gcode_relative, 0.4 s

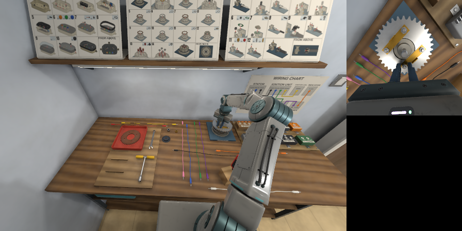R 661 -162 102, 0 -1 -100, -66 -75 1, 18. Base. Head 2 41. Camera 8 154 761, 75 3 -66, 4 -100 0

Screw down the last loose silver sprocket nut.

G91 G1 X-0.8 Y0.4 Z0.2 A-0.1 B0.1 C1.5 S0.1
